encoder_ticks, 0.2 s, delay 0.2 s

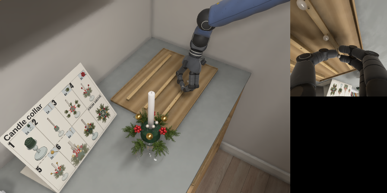R joints 82 63 -120 78 -44 21 -40, 721 -590 45, 4 33 -94, -86 49 14, 3, tips 0 -15 159, 15 9 159, -15 13 161. Torso joints 919. Base. Camera 400 226 898, 38 -57 -73, -83 -56 0
2985,2761,679,2934,1542,2288,1591,3,0,-15,159,15,9,159,-15,13,161,919,0,0,2048

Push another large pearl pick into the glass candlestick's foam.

3011,2776,685,2956,1512,2284,1590,0,0,-13,158,15,9,159,-15,10,160,919,0,0,2048
